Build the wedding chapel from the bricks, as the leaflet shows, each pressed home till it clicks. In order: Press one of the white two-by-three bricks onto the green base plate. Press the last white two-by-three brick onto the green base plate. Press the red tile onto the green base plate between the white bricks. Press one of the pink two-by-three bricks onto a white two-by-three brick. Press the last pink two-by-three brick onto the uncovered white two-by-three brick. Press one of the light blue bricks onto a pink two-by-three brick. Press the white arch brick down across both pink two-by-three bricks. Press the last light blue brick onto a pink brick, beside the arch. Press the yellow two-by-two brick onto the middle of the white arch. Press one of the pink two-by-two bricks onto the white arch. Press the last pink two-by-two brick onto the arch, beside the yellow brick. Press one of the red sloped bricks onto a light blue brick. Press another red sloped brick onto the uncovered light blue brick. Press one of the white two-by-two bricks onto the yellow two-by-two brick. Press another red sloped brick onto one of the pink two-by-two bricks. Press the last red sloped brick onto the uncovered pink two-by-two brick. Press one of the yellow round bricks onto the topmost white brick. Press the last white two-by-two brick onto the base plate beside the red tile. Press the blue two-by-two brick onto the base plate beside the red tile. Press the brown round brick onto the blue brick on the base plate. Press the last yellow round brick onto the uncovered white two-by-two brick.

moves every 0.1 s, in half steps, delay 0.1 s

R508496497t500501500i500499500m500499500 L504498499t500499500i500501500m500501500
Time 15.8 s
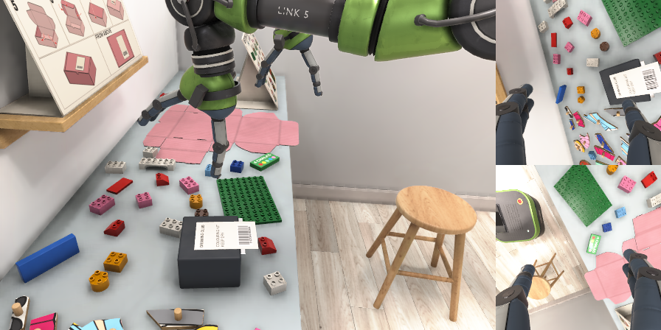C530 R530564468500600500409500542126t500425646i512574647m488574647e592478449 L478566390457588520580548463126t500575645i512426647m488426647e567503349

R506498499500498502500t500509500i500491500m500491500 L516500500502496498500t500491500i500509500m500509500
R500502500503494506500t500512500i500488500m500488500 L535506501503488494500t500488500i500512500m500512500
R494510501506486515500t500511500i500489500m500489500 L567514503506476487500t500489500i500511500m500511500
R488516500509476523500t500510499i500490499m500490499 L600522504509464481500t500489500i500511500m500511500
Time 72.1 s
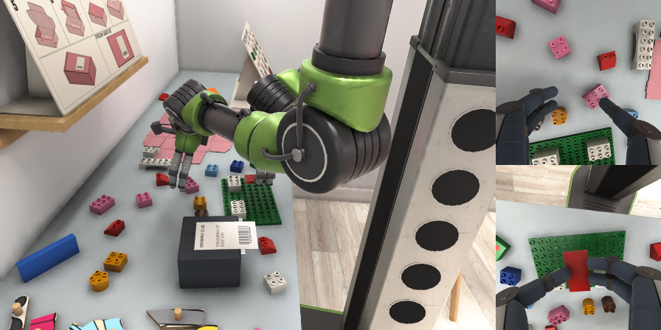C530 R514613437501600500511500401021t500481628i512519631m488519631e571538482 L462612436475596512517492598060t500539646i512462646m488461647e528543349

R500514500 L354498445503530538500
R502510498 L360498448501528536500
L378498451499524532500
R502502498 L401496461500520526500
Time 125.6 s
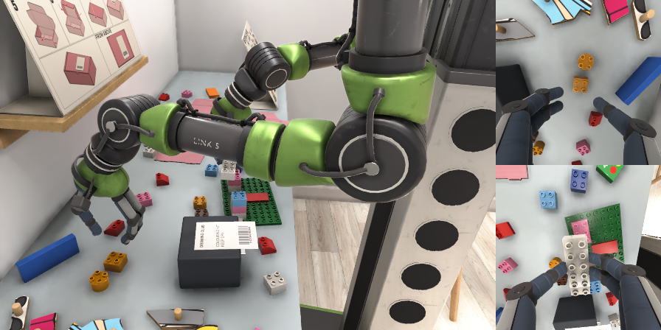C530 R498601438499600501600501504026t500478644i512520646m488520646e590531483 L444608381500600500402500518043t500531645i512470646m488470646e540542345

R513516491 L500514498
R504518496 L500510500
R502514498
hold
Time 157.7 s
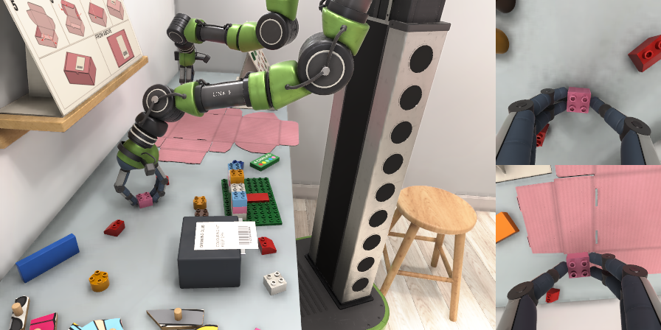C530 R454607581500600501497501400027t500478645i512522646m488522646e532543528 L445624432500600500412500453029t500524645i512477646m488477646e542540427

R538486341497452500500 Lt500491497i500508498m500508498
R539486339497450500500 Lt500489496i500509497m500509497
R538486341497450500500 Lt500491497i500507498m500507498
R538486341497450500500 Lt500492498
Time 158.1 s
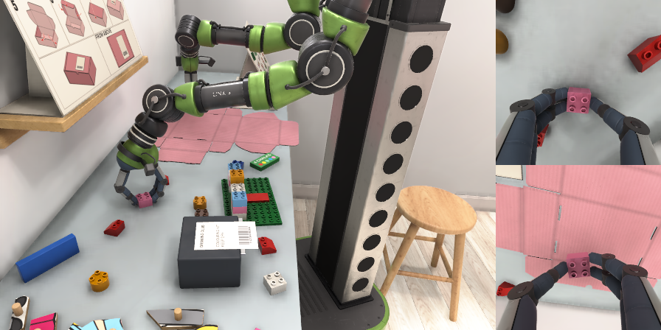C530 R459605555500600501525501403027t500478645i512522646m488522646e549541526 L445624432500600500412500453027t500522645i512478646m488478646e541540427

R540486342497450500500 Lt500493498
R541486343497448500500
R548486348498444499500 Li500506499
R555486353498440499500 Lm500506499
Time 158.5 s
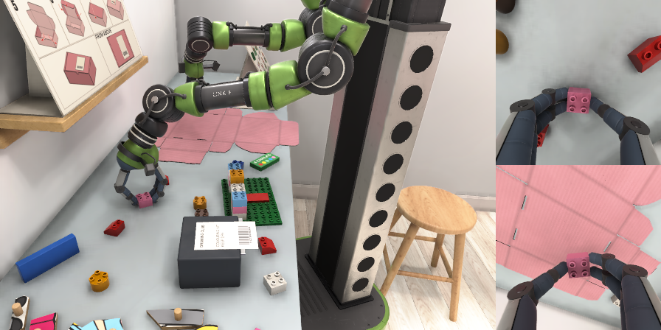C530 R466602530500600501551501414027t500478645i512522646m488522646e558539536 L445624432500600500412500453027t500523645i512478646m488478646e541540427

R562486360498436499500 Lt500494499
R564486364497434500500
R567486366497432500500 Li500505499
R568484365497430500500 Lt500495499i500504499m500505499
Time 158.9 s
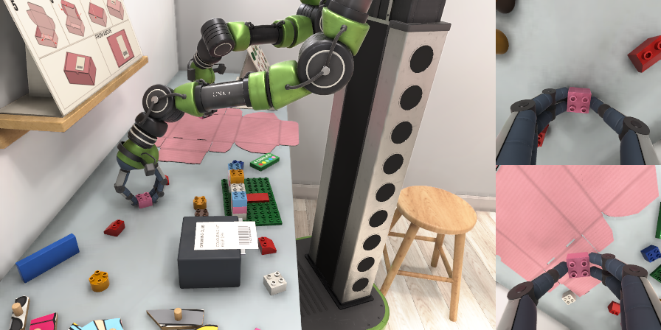C530 R475600508500600501578501437027t500478645i512522646m488522646e557537550 L445624432500600500412500453027t500523645i512479647m488479647e541540427

R572484362498428499500 Lt500496499i500503499m500503499
R574484359498426499500 Lt500497499
R575484355498424499500 Li500502499m500502499
R576484353497424498500 Lt500498499
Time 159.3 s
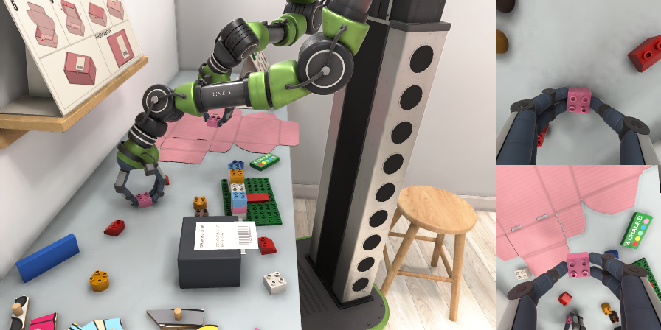C530 R486597487499600501596501473027t500478645i512522646m488522646e545538557 L445624432500600500412500453028t500524645i512478646m488478647e541540427

R574484359497426498500 Lt500497499
R570484368498432499500 Lt500495499i500504499m500504499
R559488392498444499500 Lt500493498i500505499m500505499
R544490416498458499500 Lt500492498i500506499m500506499
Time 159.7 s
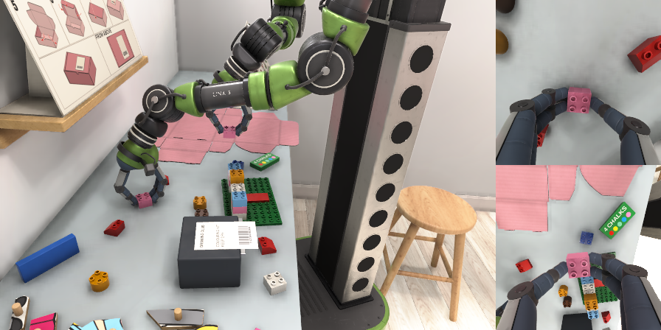C530 R497595466499600500599501511027t500478645i512522646m488522646e536540551 L445624432500600500412500453028t500523645i512478646m488478647e541540427

R527494448498474499500 Lt500493498
hold
R507500490 Lt500495499i500505499
Lt500496499i500504499m500504499
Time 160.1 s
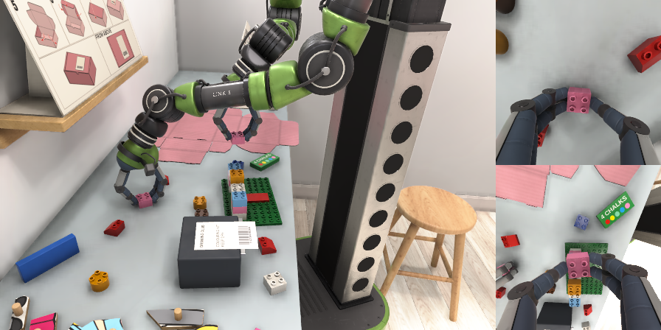C530 R500594459500600500598500522027t500478645i512522646m488522646e534541548 L445624432500600500412500453027t500523645i512478647m488478647e541540427

hold
Lt500497499i500503499m500503499
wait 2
R500500503 Lt500496499
Lt500495499m500504499
hold
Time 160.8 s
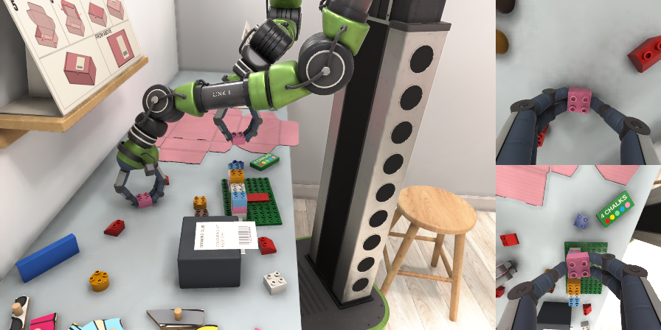C530 R500594459500600500598500522027t500478645i512522646m488522646e534541548 L445624432500600500412500453028t500524645i512478647m488478647e541540427

Li500504499
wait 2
L502480501
L504460501t500496499i500503499
L512430496500502500500
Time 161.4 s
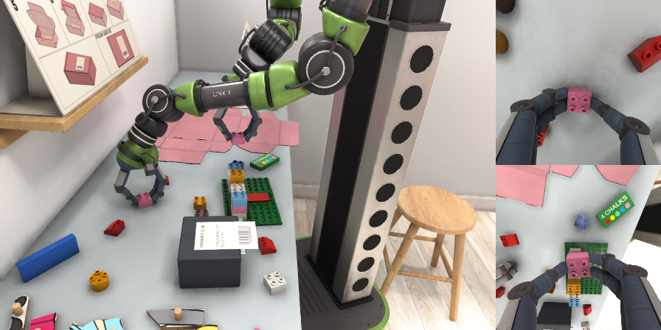C530 R500594459500600500598500522027t500478645i512522646m488522646e534541548 L445623432500600500412500453028t500523645i512478647m488478647e542540427

L527410490500504500500m500503499
L557406474500506500500
R502500497 L588412459500508500500
R501500484500502500500 L612420449500510500500
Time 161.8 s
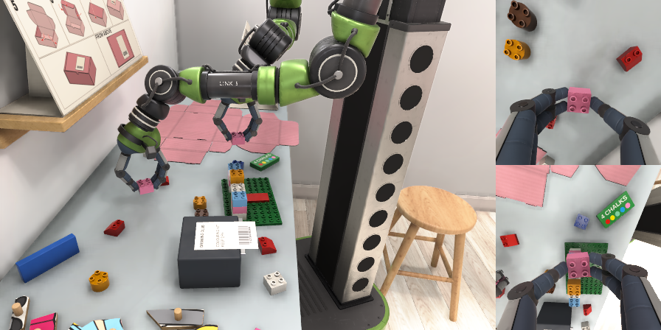C530 R500594459500600500598500522027t500478645i512522646m488522646e534541548 L450610430500600500411500455028t500524645i512478646m488478647e553542425

R502502465500506500500 L623426442500510500500t500495499i500504499m500504499
R501504442500512500500 L629428441500510500500
R501506425500516500500t500510497i500491498m500491498 L629430441498510499500
R500506424500516500500t500519493i500484495m500484495 L622432444498510499500
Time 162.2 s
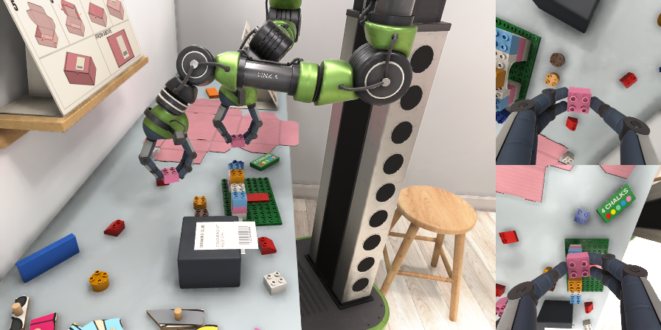C530 R500595453500600500598500518027t500478645i512522646m488522646e532542540 L469598421499600500408499460028t500523645i512478646m488478647e575543423

R500506437500514500500t500526488i500478492m500478492 L612438449498510499500
R502510460t500526488 L592448459501508498500
R501516481t500527488i500478492m500478492 L569462471501506498500t500496499i500503499
R502516494t500526488i500477491 L543476484
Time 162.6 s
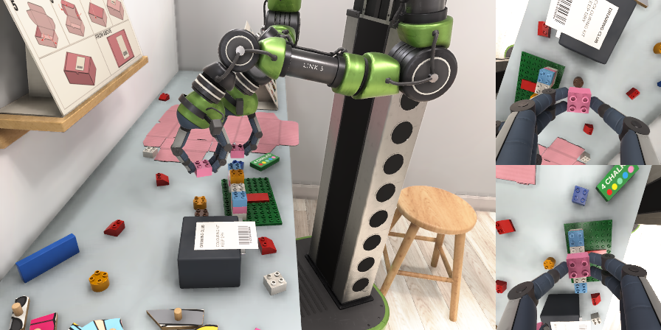C530 R500596444500600500599500511025t500479644i512521646m488522646e530543531 L486588412500600500406500465028t500523645i512478646m488478647e590540426

R500516500 L522488493498502499500
hold
R499508502
hold
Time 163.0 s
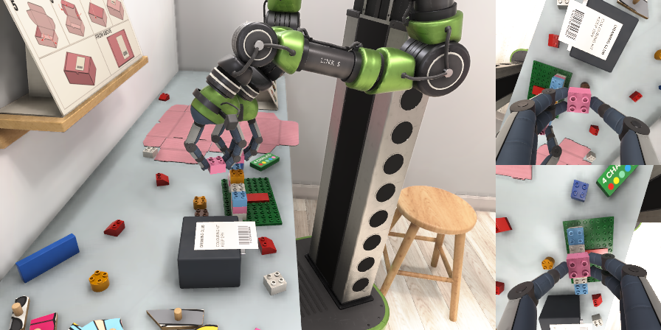C530 R500599443500600500599500511025t500479644i512521646m488522646e530543530 L490586411500600500406500466028t500523645i512478646m488478647e592539427

R502502501
hold
hold
hold
hold
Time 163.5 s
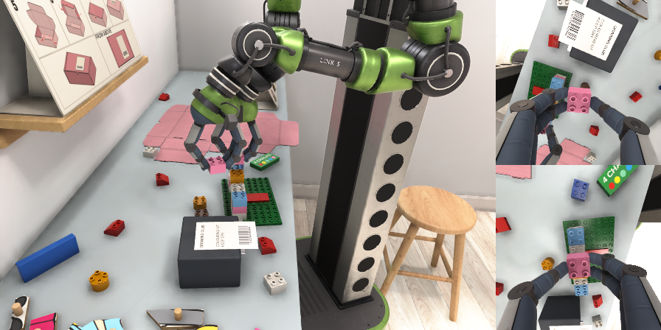C530 R500599443500600500599500511025t500479644i512521646m488522646e530543530 L490586411500600500406500466028t500523645i512478646m488478647e592539427

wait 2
R498510506502500497500
R495522507502502494500
R495532507502502494500
R499532502
R500528500
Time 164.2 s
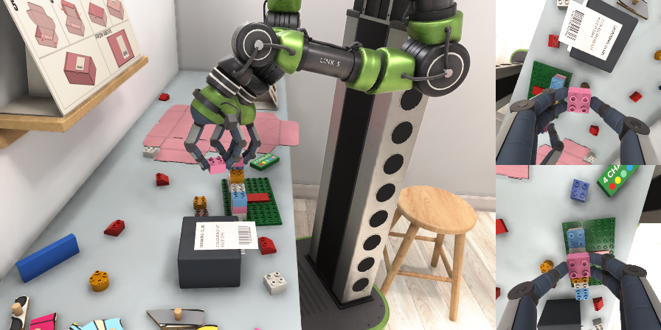C530 R499603444503600501599497510025t500479644i512521646m488522646e530543530 L490586411500600500406500466028t500523645i512478646m488478647e592539427

R501524498
R500522500500500500500
R502520501
R502522501
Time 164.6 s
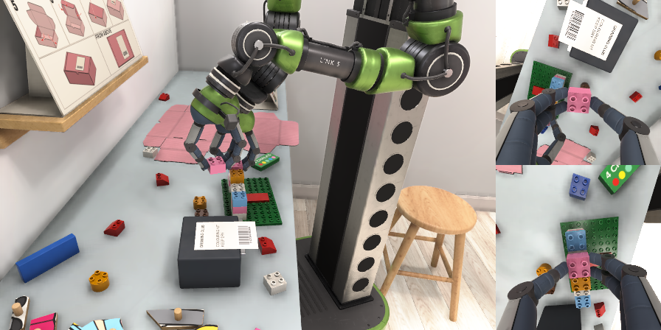C530 R499607444503600501599497510025t500479644i512521646m488522646e530543529 L490586411500600500406500466028t500523645i512478646m488478647e592539427

R502524501
R502528501
R502530501
R502524501t500526488i500478492
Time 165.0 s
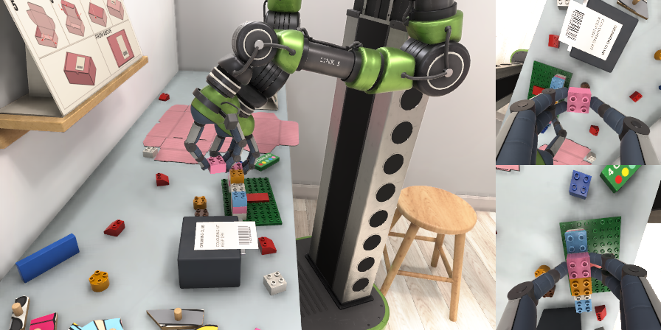C530 R499608444503600501599497510025t500480644i512522645m488522646e530543529 L490586411500600500406500466028t500523645i512478646m488478647e592539427

R502516501 L498500499
R502508501
R502502501
R502500501
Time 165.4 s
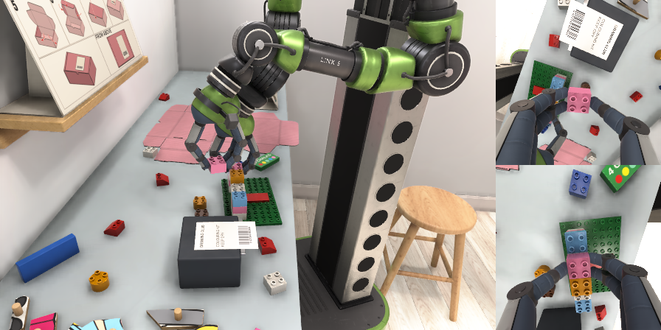C530 R499608444503600501599497510025t500480643i512522645m488522646e530543529 L490586411500600500406500466028t500523645i512478646m488478647e592539427

hold
hold
R502502501
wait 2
Rt500514495i500488497m500489497
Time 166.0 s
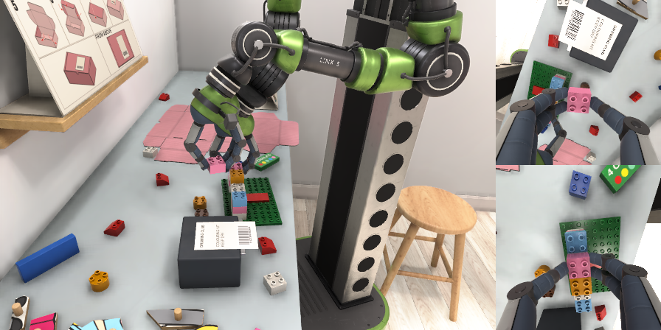C530 R499608444503600501599497510028t500478644i512523646m488523646e530543529 L490586411500600500406500466028t500523645i512478646m488478647e592539427

Rt500499500i500499500m500499500
Rt500499500i500501500m500501500
Rt500498500i500503500m500502500
Rt500497500i500504500m500504500
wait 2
Rt500497501i500502500m500502500
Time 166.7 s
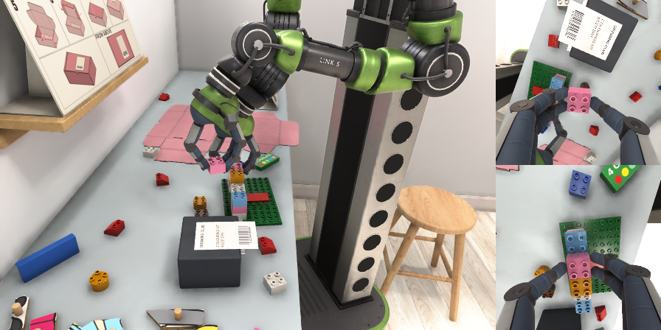C530 R499609444503600501599497510035t500475644i512526646m488527646e530543529 L490586411500600500406500466028t500523645i512478646m488478647e592539427

R502488501t500496501i500503500m500503500 L505502506500502500500
R502468501499500502500t500496501 L513508516500506500500
R488448514498502506500t500496501 L523518533500514500500
R461436534498504510500 L535528551500520500500
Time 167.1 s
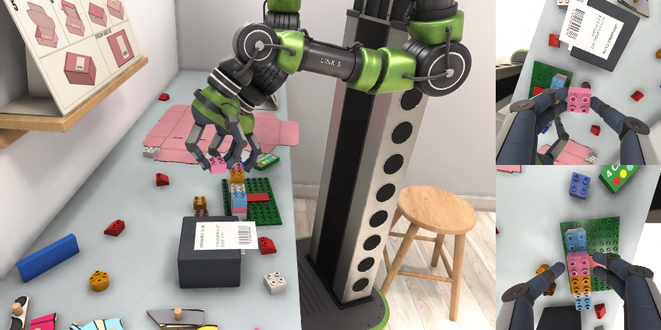C530 R499605444502600501599498510041t500471645i512529646m488529646e530543530 L491587413500600500405500469028t500523645i512478646m488478647e594539426

R430444561498508513500 L543534564500524500500
R401466582500512514500 L547538572500528500500
R381490597501516516500 L545536568500526500500t500489497i500509498m500509497
R372508603501518516500 L539530556502522501500t500480492i500516494m500517494
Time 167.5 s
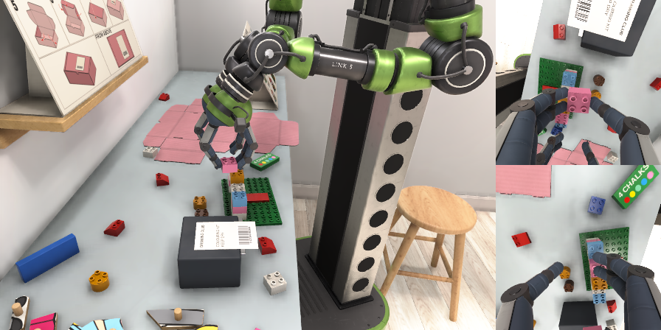C530 R485598455495600500600505504043t500469645i512529646m488529646e533543537 L498593423500600499402500483028t500523645i512478646m488478647e601536422

R369522603500522514500 L527526538502514501500t500472487i500523491m500523491
R369532603500524514500 L515524520i500522491
R369540603498526513500 L508522510t500474488
R368544601498526513500 L502518504i500523491
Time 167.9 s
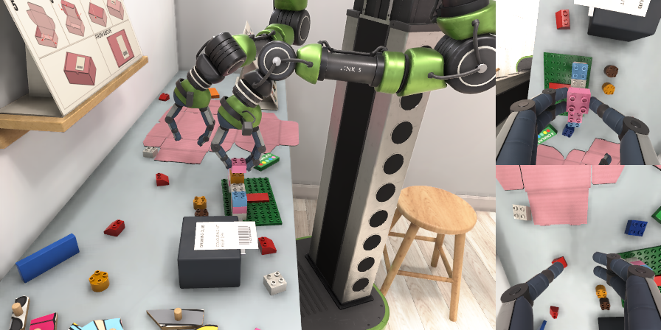C530 R464602471488599501599512492043t500469645i512529646m488529646e538542539 L501597428500600500401500489025t500521644i512479646m488479646e604534418

R371544597498526513500 L500514503m500524490
R375542595498526513500 L500510500
R390538584498524513500 L500506500
R413530568498520510500
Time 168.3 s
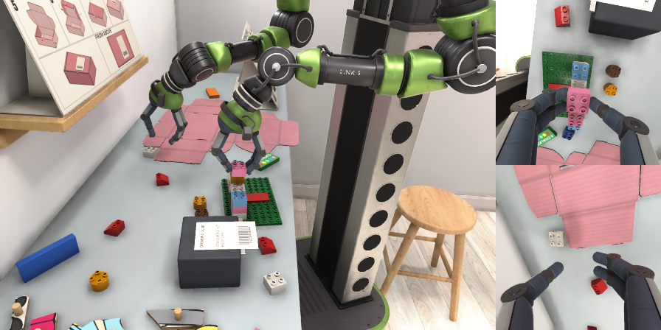C530 R444609486483598501596517478043t500469645i512529646m488529646e537543534 L501599428500600500401500489025t500521644i512479646m488479646e604534418

R441520546
R467510526
R485504511500502503500
hold
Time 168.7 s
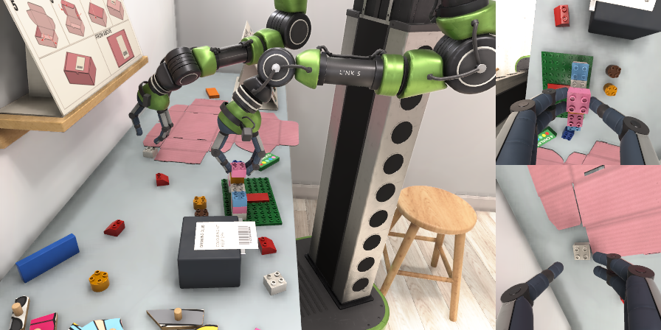C530 R436612492480598501594520473043t500469645i512529646m488529646e535543532 L501599428500600500401500489025t500521644i512479646m488479646e604534418

hold
hold
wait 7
L501512498498502496500
L501526496499502492500
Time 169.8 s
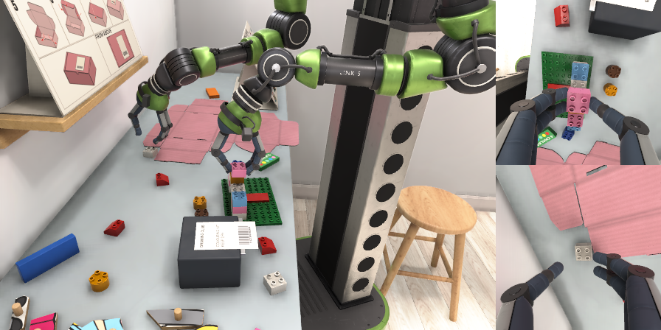C530 R436612492479598502594520473043t500469645i512529646m488529646e535543532 L501599428500600500401500489025t500521644i512479646m488479646e604535418

L501534498
L500534500
L500528503
L500524503
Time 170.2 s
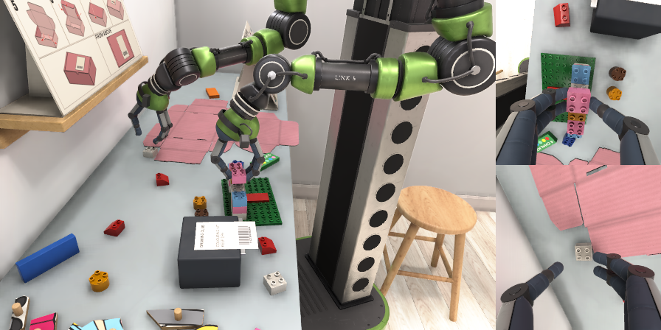C530 R436612492479598502594520473043t500469645i512529646m488529646e535543532 L501604428504600499401504489025t500521644i512479646m488479646e601536419

L502522501
L502522501
L502522501
L502524501
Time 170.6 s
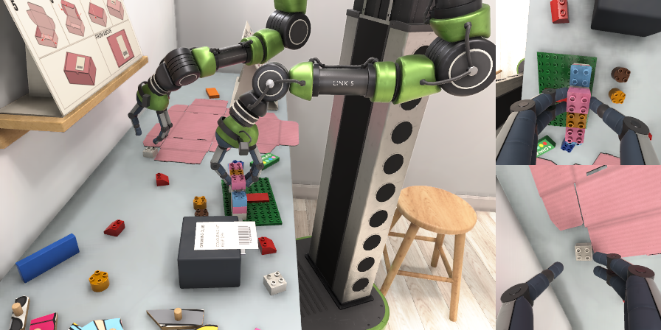C530 R436612492479598502594520473043t500469645i512529646m488529646e535543532 L501608428503600499401503489025t500521644i512479646m488479646e601536419

L502528501
L502530501
L503524500t500474488i500523492m500523492
L504516501
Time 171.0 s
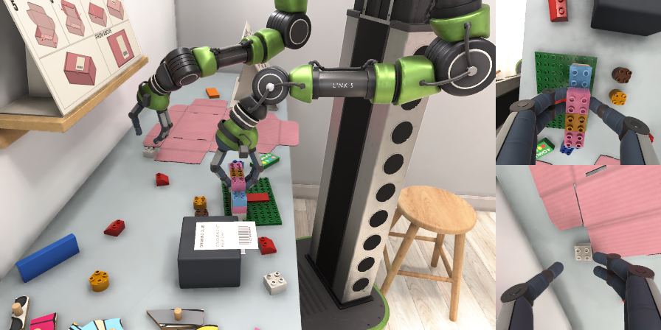C530 R436611492479598502594520473043t500469645i512529646m488529646e535543532 L501609428503600499401503489025t500520643i512478646m488478645e600536419

L504508501
L504502501
L504500501
hold
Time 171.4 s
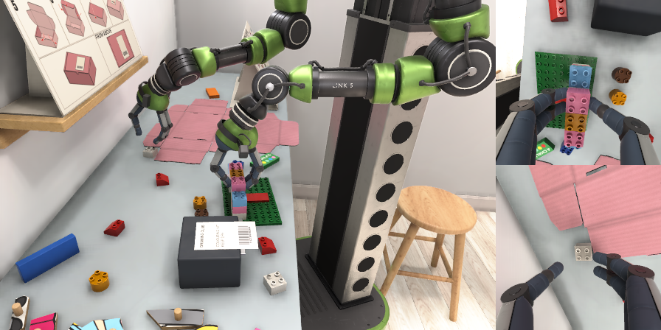C530 R436612492479598502594520473043t500469645i512529646m488529646e535543532 L501609428504600499401504489025t500520643i512478646m488478646e601536419

hold
hold
R502514501500500493500 Lt500480492i500518494m500518494
R502530501498500486500 Lt500493498i500506499m500506499
R500542500498500479500 Lt500501500i500499500m500499500
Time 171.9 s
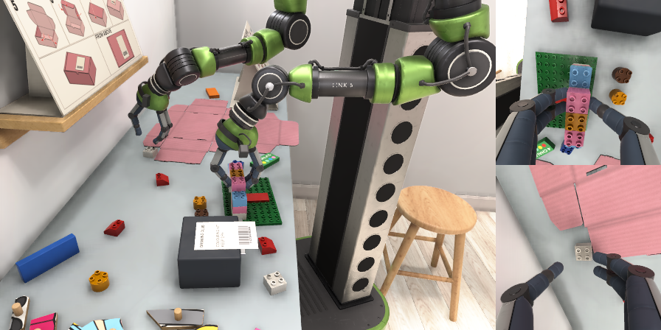C530 R436613492481598502594519473043t500469645i512529646m488529646e534543531 L501609428504600499401504489025t500521644i512478646m488478646e601536419

R500548500497500476500 Lt500502500i500498500m500498500
R497546500499500477500 Lt500502500i500497500m500497500
R499542502499500480500t500504500i500497500m500497500 Lt500503500i500496500m500496500
R499528502499500487500t500505500i500496500m500496500
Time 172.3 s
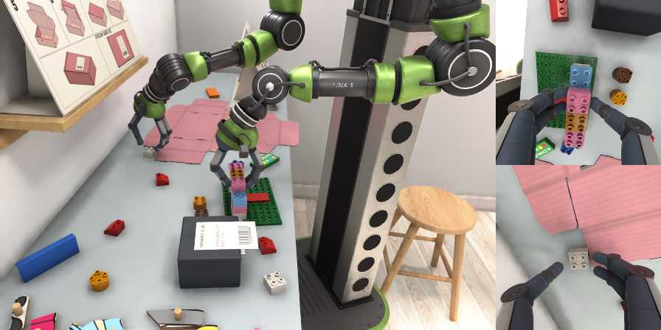C530 R436620492494600500596506473043t500469645i512529646m488529646e528543527 L501609428504600499401504489031t500524644i512476646m488476646e601536419

Rt500505500
Rt500505500i500496500m500496500 Lt500502500i500498500m500498500
Rt500504500i500496500m500496500 Lt500503501i500498500m500498500
Rt500501500i500501500m500501500 Lt500503501
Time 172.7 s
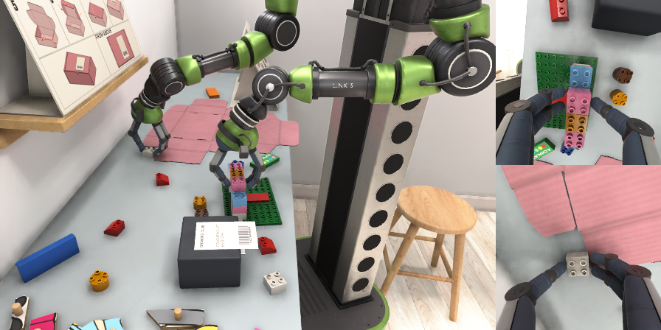C530 R436623492498600500596502473033t500475645i512525646m488525646e527543527 L501609428504600499401504489037t500527644i512473646m488473646e601536419

Rt500506498i500497499m500496499
Rt500511496i500493498m500492498 Lt500502501
Rt500515495i500488497m500488497 L500496500t500502500i500498500m500498500
L500478500500500503500t500502500
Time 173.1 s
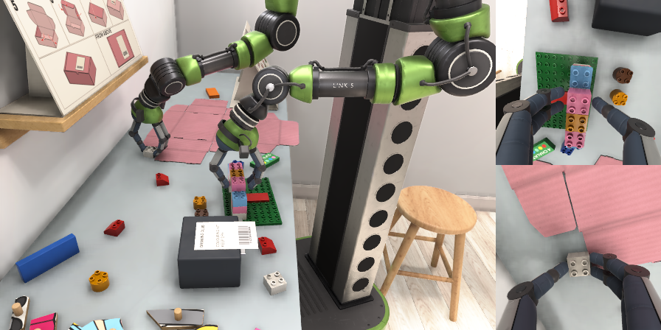C530 R436623492498600500596502473027t500479644i512523646m488523646e527543527 L501609428504600499401504489041t500529645i512471646m488472646e601536419

Rt500512496 L496458499501498506500i500499500
Ri500490498 L474440489501484508500
Rt500510497i500491498m500491498 L441436476503468510500
L401458460504446512500
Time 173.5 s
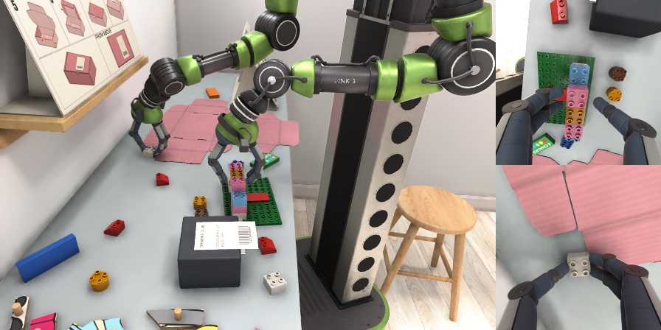C530 R436623492498600500596502473027t500479644i512523646m488523646e527543527 L499603427501600500401501486044t500531645i512470646m488470646e600536420

Rt500509498 L372488449505430511500
Ri500492498m500492498 L355518445505418511500
Rt500508498 L348532442508414510500
Ri500494498m500493498 L348540442509412511500
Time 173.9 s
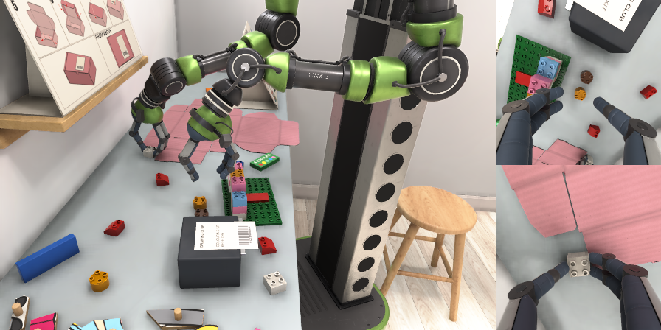C530 R436623492498600500596502473027t500479645i512523646m488523646e527543527 L479601419495600502414497450044t500531645i512470646m488470646e580542423

Rt500507498m500494499 L349540443509414511500
Rt500506498i500495499 L355540445510416510500
Rm500495499 L363538448510420510500
L387530455510434507500
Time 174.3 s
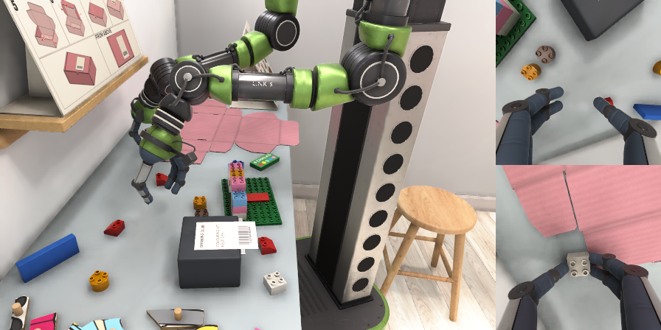C530 R436623492498600500596502473027t500478645i512523646m488523646e527543527 L455608410488599504446497416044t500531645i512470646m488470646e553542424

L415524467508450506500
Rt500505499 L451520480505470503500
L477520491
L494518498
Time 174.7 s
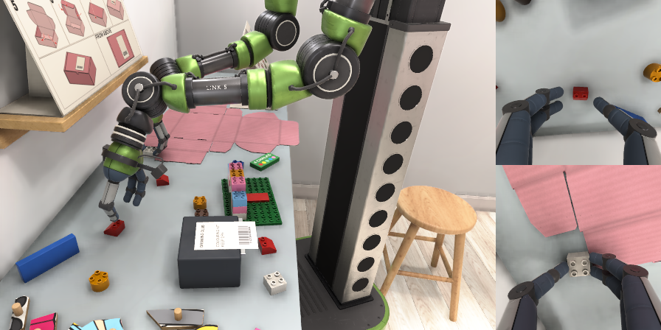C530 R436623492498600500596502473028t500478645i512523646m488523646e527543527 L441612405484599505471500404044t500531645i512470646m488470646e539540423

Ri500496499 L500516500
Rm500496499
L502506501
Rt500505499
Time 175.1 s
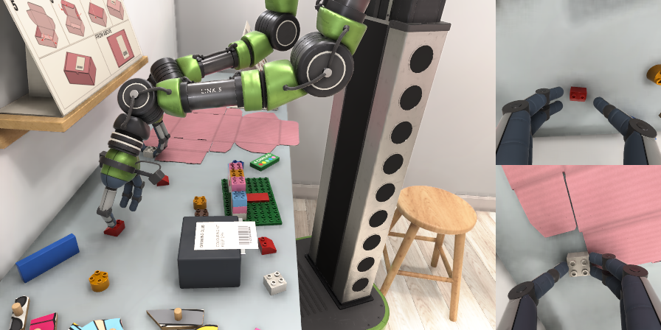C530 R436623492498600500596502473028t500478645i512523646m488523646e527543527 L441615405484599505472500404044t500531645i512470646m488470646e538539423

L502502501
hold
hold
Rt500504499i500497499m500497499
